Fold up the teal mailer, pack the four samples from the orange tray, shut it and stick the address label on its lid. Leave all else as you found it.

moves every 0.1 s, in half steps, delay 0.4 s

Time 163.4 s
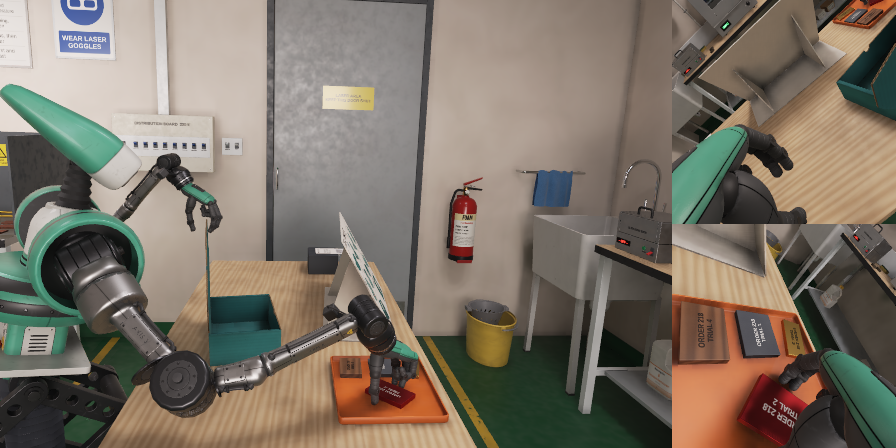C512 R534633484500600500564500577072t515503625i523589626m506590625r490540566l479539560e444608440 L403581623500600500400500506040t516481624i523426625m506426625r490459566l478461559e320592632

Rm501500500
R500502500
R500506500499500502500i500501500
R500506500t500505500i500495500m500494500
Rt500511500i500490500m500488500
Ri500490500
Rt500511500i500495500m500494500
Rt500503500i500495500m500495500
Rt500501500i500498500m500498500
Rt501506499i500496499m500495499r500500498l500500498
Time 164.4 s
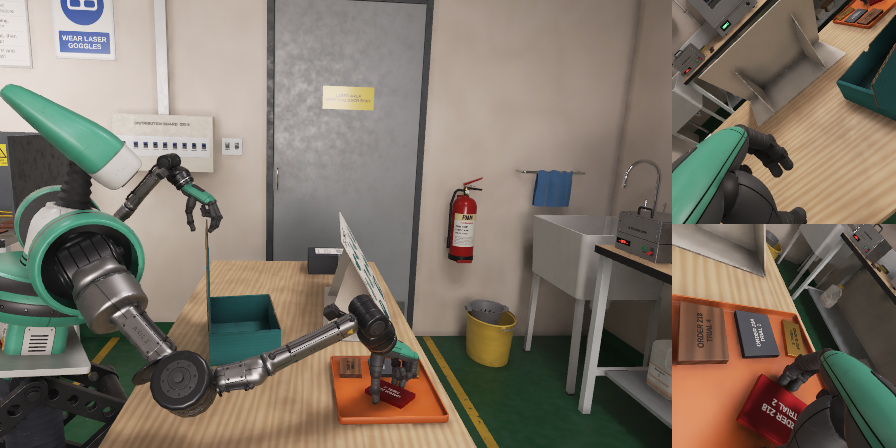C512 R534633484500600500564500577064t515507625i523585626m506586625r490540566l479539560e444608440 L403581623500600500400500506040t516481624i523426625m506426625r490459566l478461559e320592632

Rt501512499i500494499m500494499r500500497l501500497
Rt501514499i500494499m500493499
R501502498t501516499i499492500m500492499r500500497l501501497
R500500500i499492499r500500497
R500496500t501516498l500500498
R500488500r500500497l500500498
R501476498
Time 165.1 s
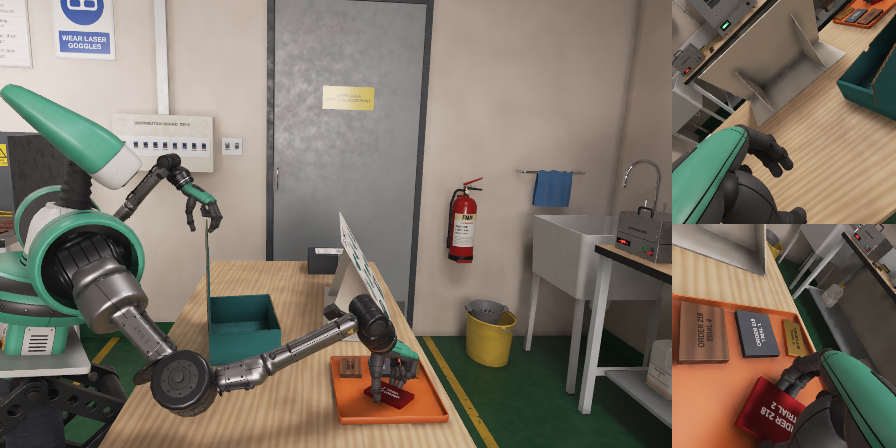C512 R534633484500600500564500577052t515511624i524578625m506578625r490540563l479539557e444608440 L403581623500600500400500506040t516481624i523426625m506426625r490459566l478461559e321592632

R500460500r500500497l500501498
R500446500
R498452499
R498472499r499501499l500501498
hold
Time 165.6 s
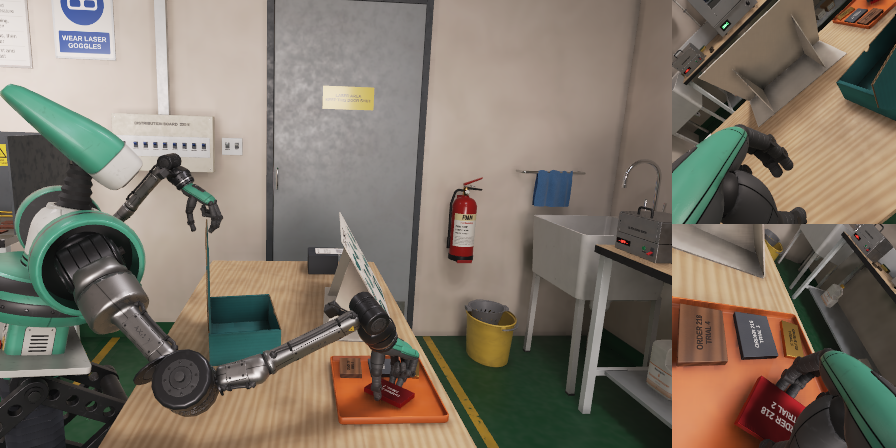C512 R534631484499600500564500577051t515512624i523578625m507578625r491540559l479540554e445607440 L403581623500600500400500506040t516481624i523426625m506426625r490459566l478461559e321592632

hold
R499492502r500501499
R487458508
R471422516
R453412528498490499500r500502499
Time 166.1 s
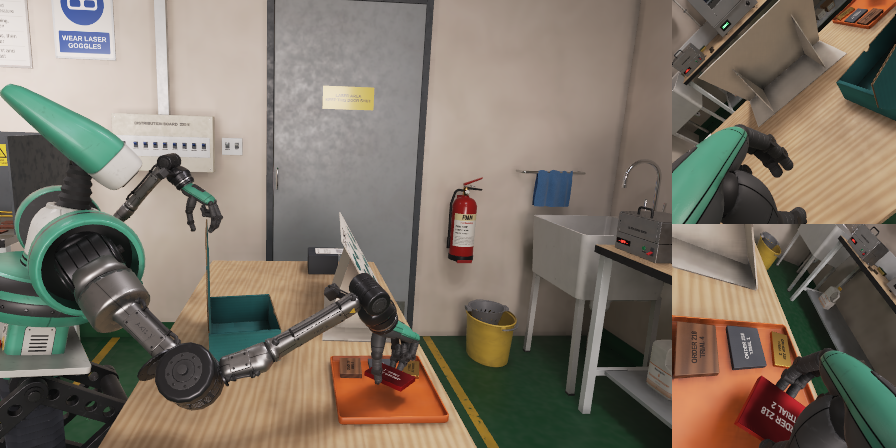C512 R534623484500600500564500577051t515512624i523578625m507578625r490541557l478541551e447604439 L403581623500600500400500506040t516481624i523426625m506426625r490459566l478461559e320592632

R439426538499480502500
R431456542499468502500
R428478542500464500500
R428494542500460500500
R430498544500460503500
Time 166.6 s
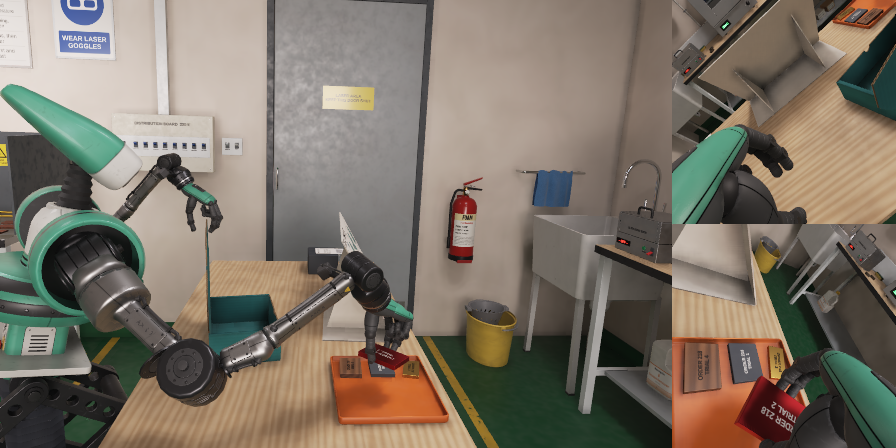C512 R529611487500600500562500578051t515512624i523578625m507578625r490542556l478541551e448601438 L403581623500600500400500506040t516481624i523426625m506426625r490459566l478461559e321592632

R430500544500460503500
R430500544500460503500
R430498544502460501500
R429498545502460501500e500502503
R425500547500462500500e502494497
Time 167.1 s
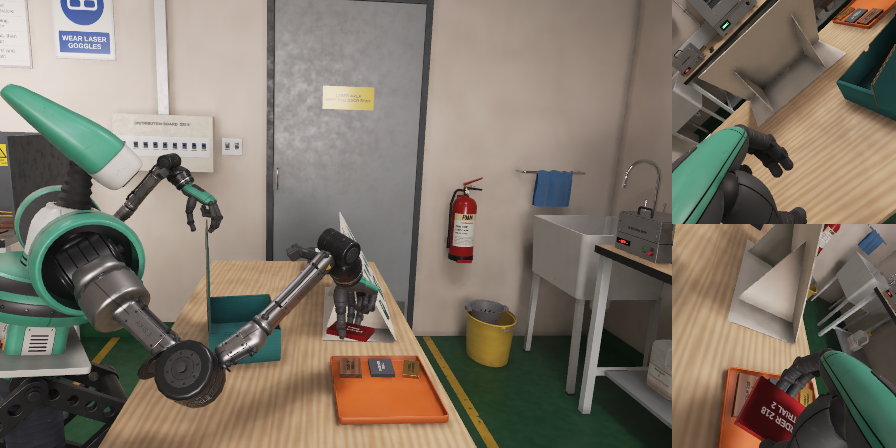C512 R511605498500600499536501593051t515512624i523578625m507578625r490543556l478541551e447603438 L403581623500600500400500506040t516481624i523426625m506426625r490459566l478461559e321592632

R423500551499462502500e505498503
R419498555502462501500e507504515
R416498560502460501500e509494511
R412500562502462501500e511494515
R409502563502462501500
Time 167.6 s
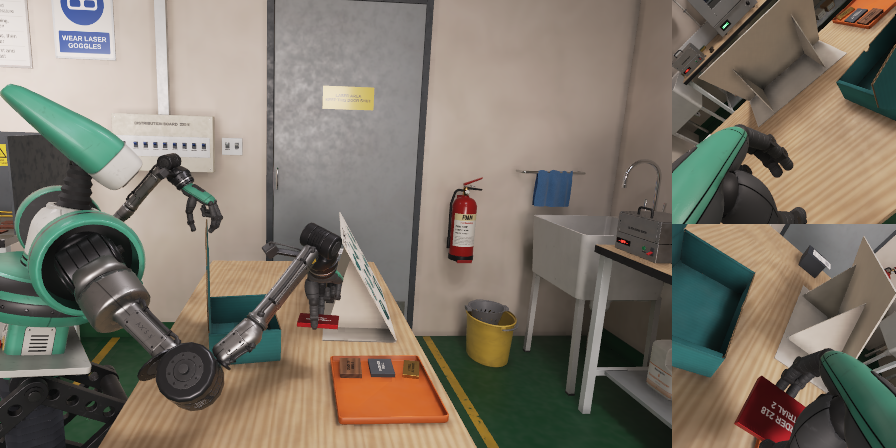C512 R494604509500600499503501600051t515512624i523578625m507578625r490543556l478541551e447604439 L403581623500600500400500506040t516481624i523426625m506426625r490459566l478461559e321592632

R408504565502464501500
R409504566500466500500
R414518562500468500500
R425538554502470501500
R449566537502480501500
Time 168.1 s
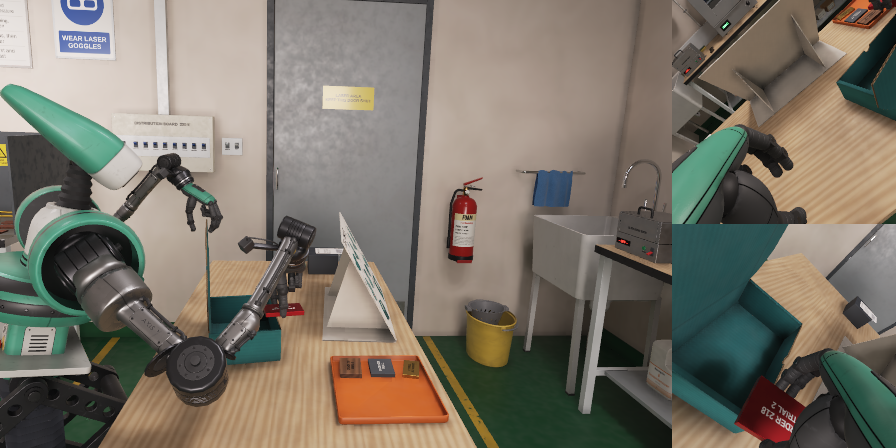C512 R475604522501600499473501596051t515512624i523578625m507578625r490543556l478541551e449604444 L403581623500600500400500506040t516481624i523426625m506426625r490459566l478461559e321592632

R473588520500490503500
R491602506
R497600500
R501576498
R501548498
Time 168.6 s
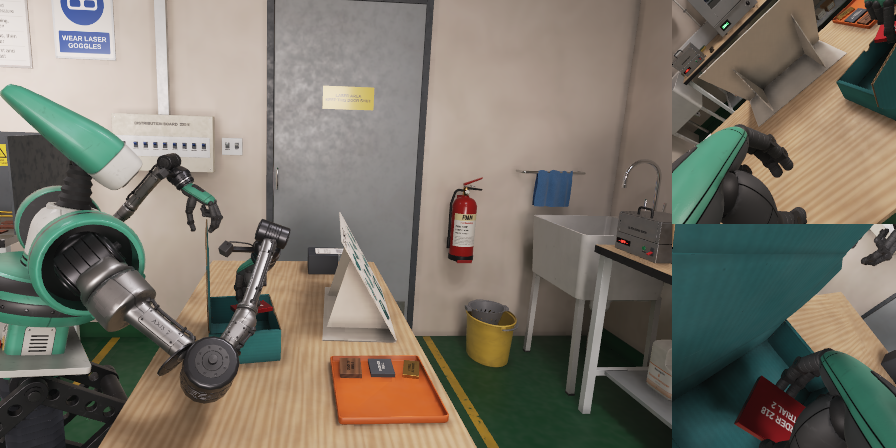C512 R453612538501600499447501585051t515512624i523578625m507578625r490543556l478541551e450609454 L403581623500600500400500506040t516481624i523426625m506426625r490459566l478461559e321592632

R500520500501500498500
hold
R500504500t500515498
hold
hold
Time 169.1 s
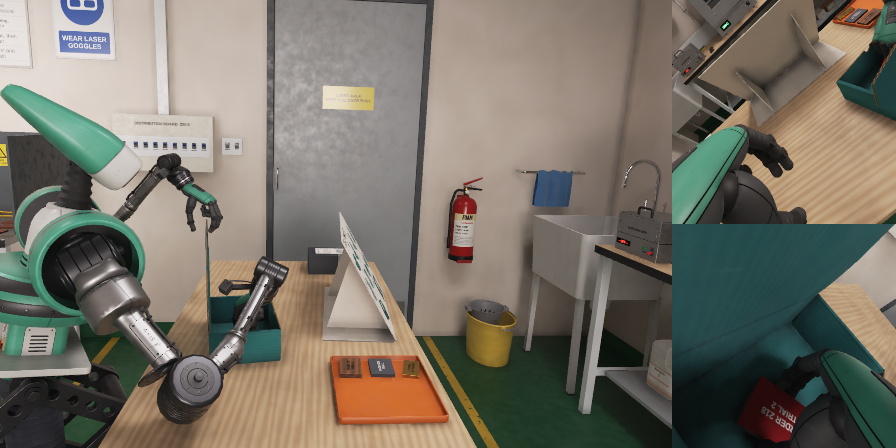C512 R452633539500600499445501584051t515512624i523578625m507578625r490543556l478541551e443615448 L403581623500600500400500506040t516481624i523426625m506426625r490459566l478461559e321592632

R500500500500500500500
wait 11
Rt500513499i500495500m499494499
Rt500505500i500498500m500498500
Rt500499500i500501500m500501500
Rt500499500i500501500
Rt500499500i500502500m500502500
Rt500498500i500503500m500503500
Rt500496500i500507500m500507500r500499501l500500501
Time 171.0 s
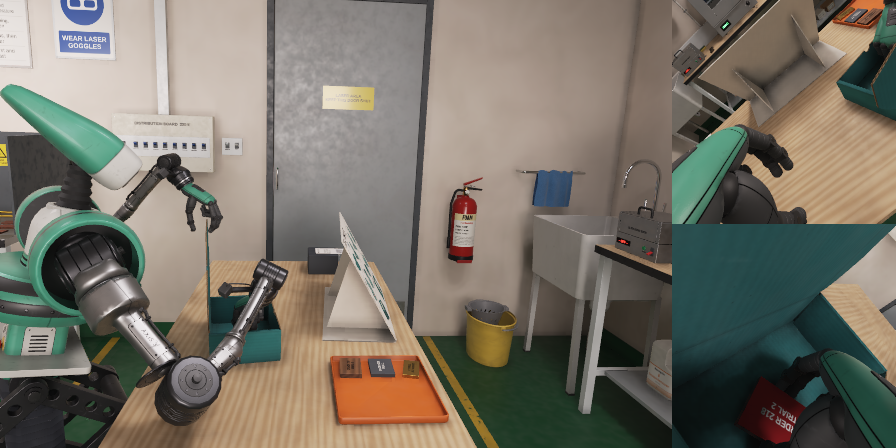C512 R452634539500600500445500584051t515511624i524577625m506577625r490543556l478541551e442615448 L403581623500600500400500506040t516481624i523426625m506426625r490459566l478461559e321592632

Rt500493500i500512500m500513500r500498504l500499503
Rt500496500i500513500m500513500
Rt500499500m500511500r500498506l501498506
R500494500i500501500r500499504l500500504
R500460500i500497500l500500503
R501418498m500498500r500500502l500500502
R503392495498502499500i500498500m500495500r500500502
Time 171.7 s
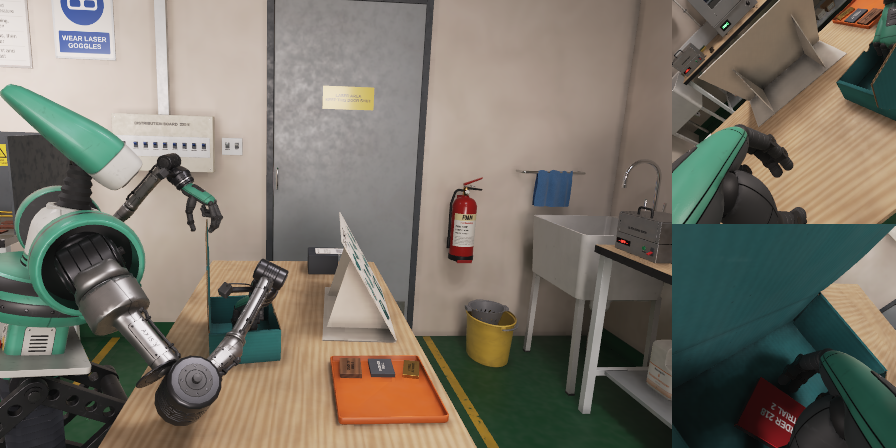C512 R452634539500600500445500584071t515503624i524590625m506589625r490541559l478540553e442615448 L403581623500600500400500506040t516481624i523426625m506426625r490459566l478461559e321592632

R509388491498506499500m500495500r500500502
R524406480499516502500r500500502l501500501
R545430468499528502500
R557462457499538502500m500499500
R561482455500540500500
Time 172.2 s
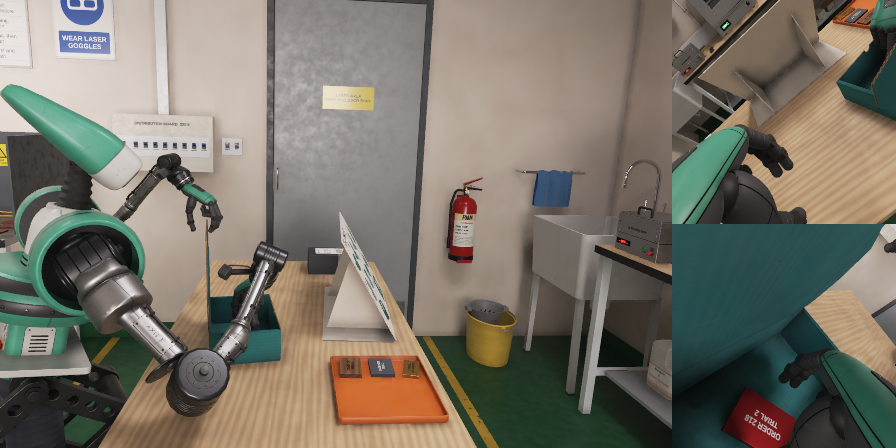C512 R452620539501600500446500584072t515504624i524590625m506593625r490540564l478540558e447612451 L403581623500600500400500506040t516481624i523426625m506426625r490459566l478461559e321592632

R562496453500540500500
R562498453500540500500
R561500455500540500500
R562500458500540500500
R561498462500540500500
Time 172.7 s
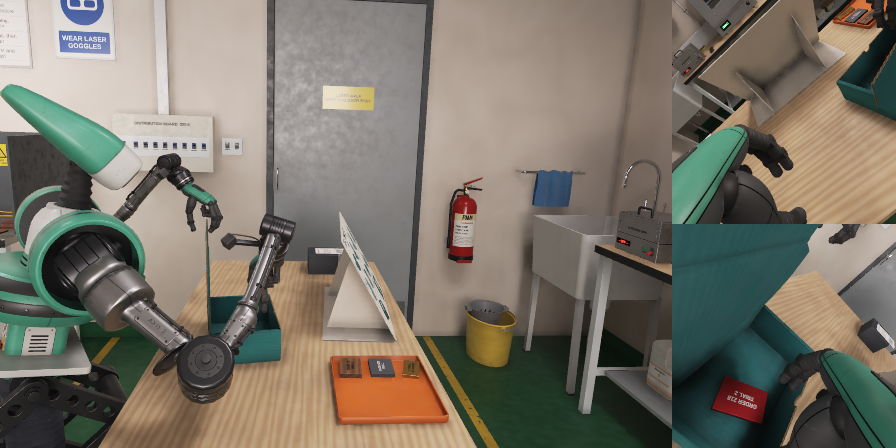C512 R463605531500600499467501595070t515504624i524589625m506590625r490540566l479540559e450605447 L403581623500600499400500506040t516481624i523426625m506426625r490459566l478461559e321592632

R559500466498542499500t500502500i500498500m500498500e488496479
R555500470498540499500t501505500
R555502475498540499500t500502500
R554502479500540500500
R552504483500540500500t500499500
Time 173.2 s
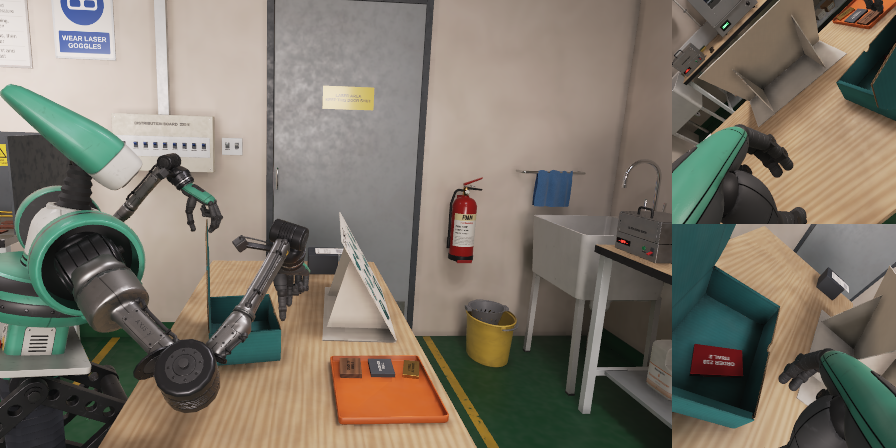C512 R478605520499600500502500600070t515504624i524589625m506589625r490540566l479540559e446602436 L403581623500600499400500506040t516481624i523426625m506426625r490459566l478461559e321592632

R551506487500540500500
R550506491500540497500
R549504493500540497500
R548504495498540499500
R548506497500540500500
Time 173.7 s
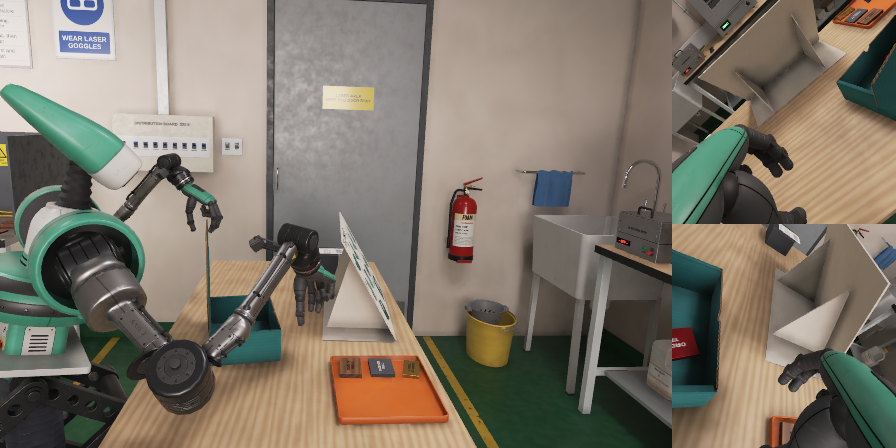C512 R492605514499600500536501593066t515507624i524588625m506588625r490540566l479540559e445601434 L403581623500600499400500506040t516481624i523426625m506426625r490459566l478461559e320592632

R547506499500540500500
R547506499501542498500
R546506501500542497500
R546508501498540499500
R547506499500540500500
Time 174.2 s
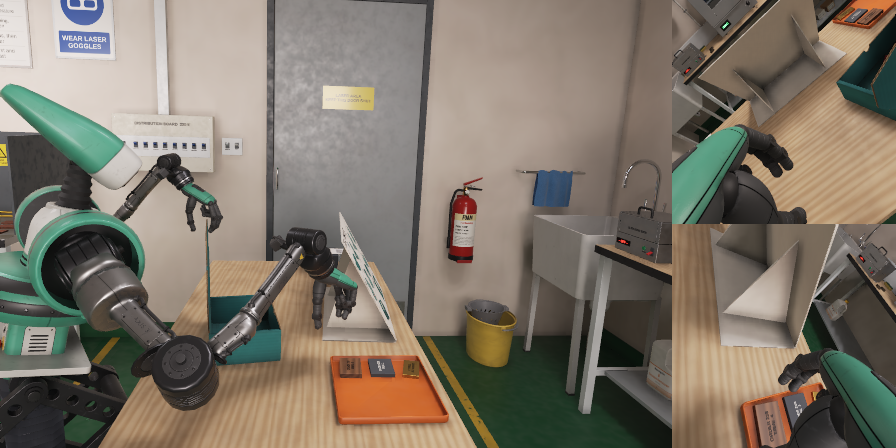C512 R505607512499600499566501575066t515506624i524588625m506588625r490540566l479540559e446600435 L403581623500600500400500506040t516481624i523426625m506426625r490459566l478461559e320592632

R547506499500540500500
R547506499501540498500
R544506500498540499500
R546506498498540499500
R547506499498540499500
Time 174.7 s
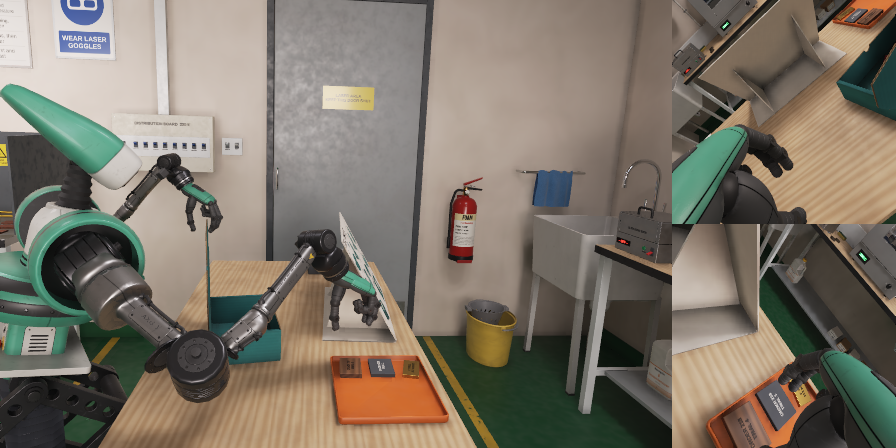C512 R517609512499600500588501547066t515506624i524588625m506588625r490540566l479540559e450600441 L403581623500600500400500506040t516481624i523426625m506426625r490459566l478461559e320592632

R544506500501538498500
R530504499501526498500
hold
R503498500498502499500
R499498502
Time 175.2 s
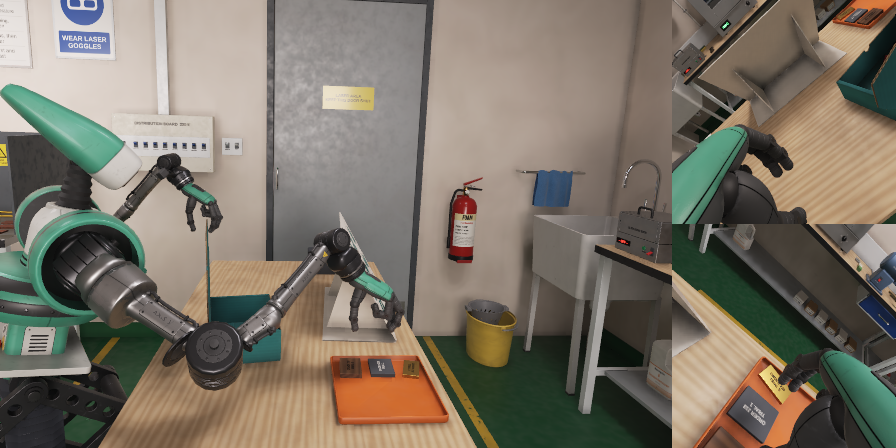C512 R529610511499600500599501514066t515506624i524588625m506588625r490540566l479540559e454600451 L403581623500600500400500506040t516481624i523426625m506426625r490459566l478461559e320592632

hold
R499518502i500499500
R500552503
R501584506
R501598508500498500500
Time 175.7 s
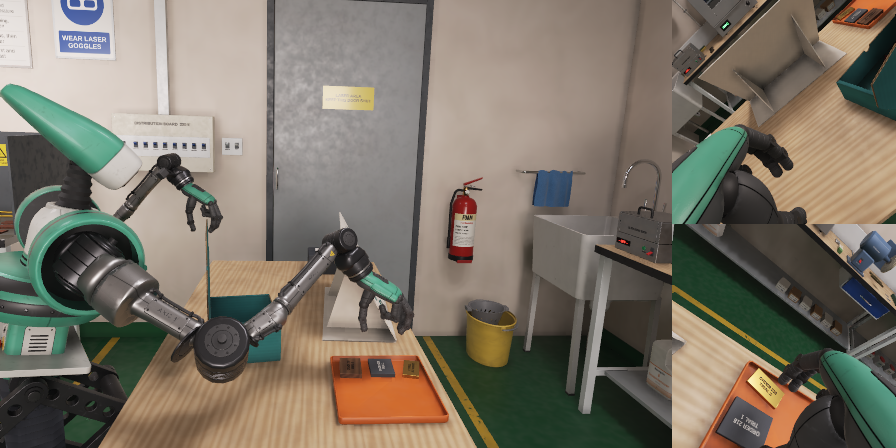C512 R533611511499600500600501502066t515506624i524588625m506588625r490540566l479540559e456599455 L403581623500600500400500506040t516481624i523426625m506426625r490459566l478461559e320592632

R500588507
R499562502
R500532500
R498524499t500503500i500498500m500498500
Rt500509500i500492500m500492500
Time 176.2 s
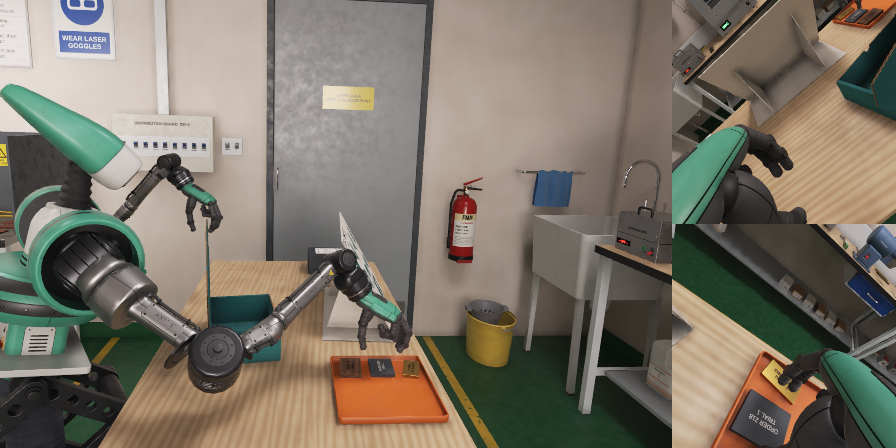C512 R533625512499600500600501503066t515506624i524587625m506588625r490540566l479540559e453604453 L403581623500600500400500506040t516481624i523426625m506426625r490459566l478461559e320592632

Rt500507500i500493500m500492500
Rt500507501i500498500m500498500
Rt501514500i500497500m500497500r500500497l500500498
Rt501520499i500494500m500495499
R501524498500500497500r500500497l500500497
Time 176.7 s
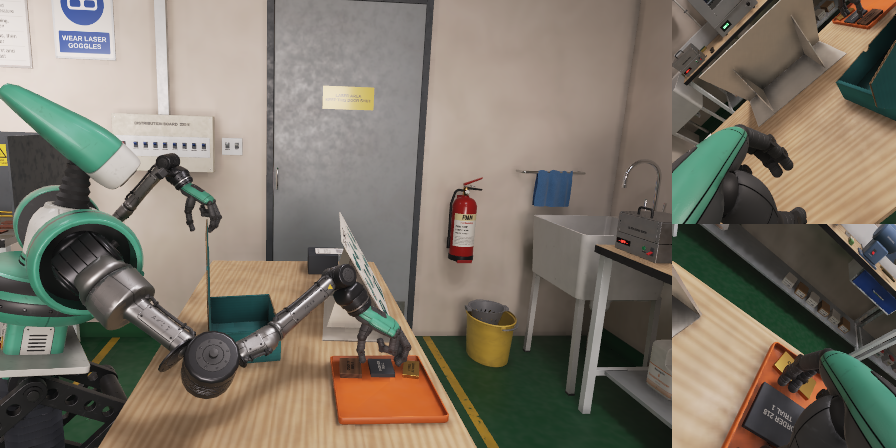C512 R533631513499600500600501503063t515507624i524584625m506585625r490540566l479540559e451606453 L402581623500600500400500506040t516481624i523426625m506426625r490459566l478461559e320592631

Rt501516498i500494499m500494499r500500497l501500498
R498516499t501511498i500493499m500494500l501501498
R500514500t501510499r500500497l500501498
R500512500t501509499i499495500r500500497l500500498
R500510500t500507499i499497500m500496500l500500498
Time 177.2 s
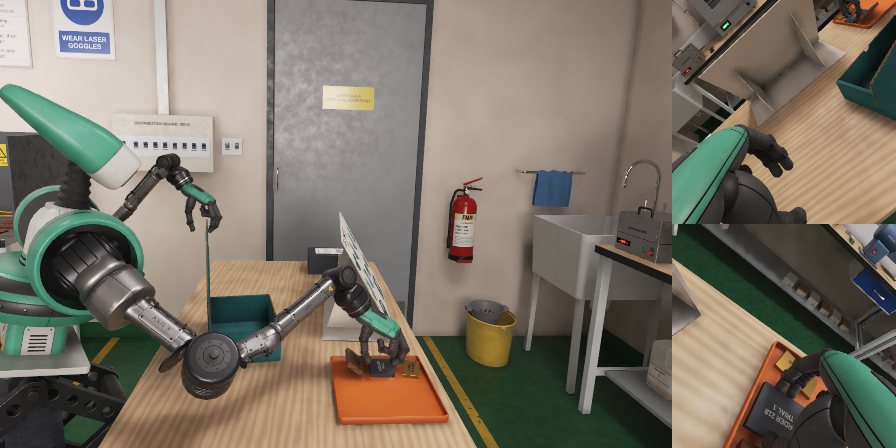C512 R533632512499600501600501503040t515521623i524576625m506577624r490540563l479540557e451607453 L403581623500600499400500506040t516481624i523426625m506426625r490459566l478461559e320592632

R498506499t500504500i500499500m500498500r500501497l500500498
R498496499t500502500i500501500r499501498l500501498
R498482499t500500501m500499500r499502500l500501499
R500460500t500499500i500501500r499501502l500500501
R500442500t500496500m500500501r500499506l500499505
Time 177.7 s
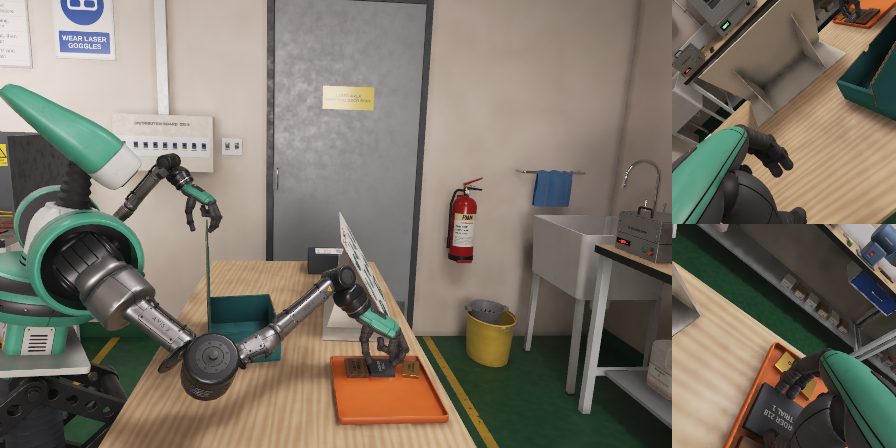C512 R533632512500600501600500503038t515522624i524574625m506576624r491540559l479540554e451607453 L403581623500600500400500506040t516481624i523426625m506426625r490459566l478461559e320592632

R498456499m500500501r500499505
Rl500499503
Rr500500502l500500502
Rr500500502
R498500499t500503500i500497500m500496500r500500503l501499503
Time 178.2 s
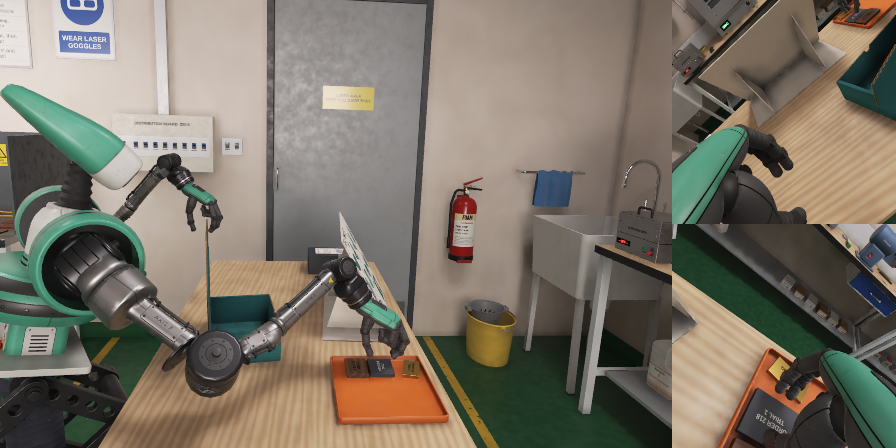C512 R533625512500600500600500503039t515521624i524575625m506576625r490541560l478540554e452605454 L403581623500600500400500506040t516481624i523426625m506426625r490459566l478461559e321592632

R496504495t500509500i500492500m500491500
R494510491500498500500t500511500i500489500m500487499
R496514492t500511500i500489500m500489499
R498514496t500505500i500495500m500495500
R498514499t500502500i500496500m500497500
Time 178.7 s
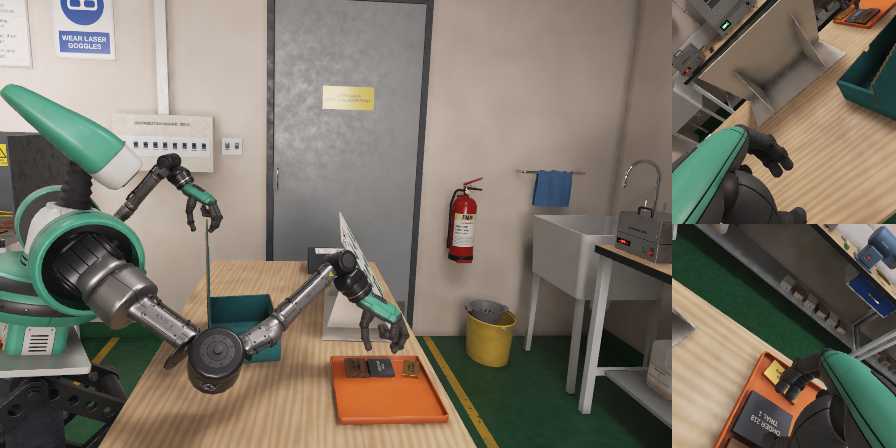C512 R533623512499600500600501503042t515519624i524575625m506575626r490540564l478540558e453604454 L403581623500600500400500506040t516481624i523426625m506426625r490459566l478461559e320592632

R499516502t500502500
R500520500t500502499l500500499
R500522500t501510497i499495498m500495498r500500497l500500498
Rt500501500i500499500m500499500r500499500l500501500
Rt500505499i500497499m500498499r500500499l500501499
